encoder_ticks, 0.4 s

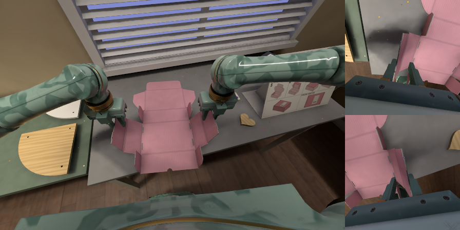R joints 98 46 -102 122 112 -96 106, 408 -180 148, 0 0 -100, -1 -100 0, 33. L joints 72 44 -71 121 116 -123 114, 413 173 147, 1 0 -100, -2 -100 0, 33. Torso joints 300. Base. Head -6 56. Camera 153 -8 563, 55 -6 -83, -11 -99 0
3166,2577,889,3437,3319,961,3254,33,2867,2544,1239,3421,3364,645,3347,33,300,0,0,2048,1979,2686

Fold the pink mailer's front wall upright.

3124,2504,958,3439,3238,1015,3100,38,2908,2456,1177,3511,3395,585,3314,33,300,0,0,2048,1979,2686
